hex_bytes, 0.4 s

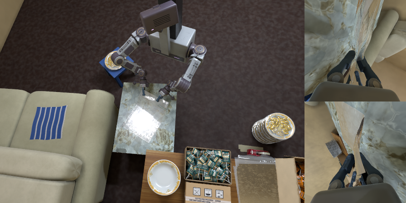R -250 1487 634, -2 53 -85, 3 85 53, 1. L -129 1490 575, -66 53 -54, -39 -85 -36, 2. Base. Camera 1987, -11 93 35, 99 12 0

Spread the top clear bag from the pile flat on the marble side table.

756A8B7A47C77EA80CFFF74F56E7AD8227EF7F1FE3800800800
